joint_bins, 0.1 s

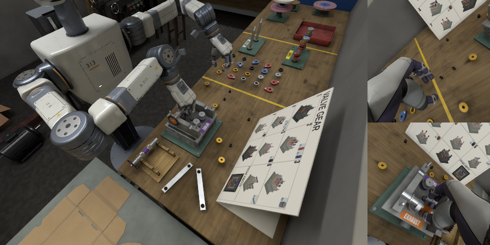R joints 95 8 -84 103 71 -97 88, 459 80 128, -19 -5 -98, 98 7 -20, 11, tips 14 34 124, 23 60 125, 6 60 125, -10 43 56, -22 42 51. L joints 91 92 -80 128 75 -70 39, 448 381 137, 0 0 -100, -100 -1 0, 33, tips 15 -23 125, 24 -71 126, 6 -70 125, -10 -40 66, -22 -39 60. Torso joints 623. Camera 766 -271 657, -40 44 -80, 80 60 -6

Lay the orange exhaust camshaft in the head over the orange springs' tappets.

128 128 128 128 128 128 128 25 128 122 130 128 132 129 128 132 129 128 128 128 128 128 128 128 128 128 128 128 128 128 88 128 128 128 128 128 128 128 128 128 128 128 128 128 128 128 128
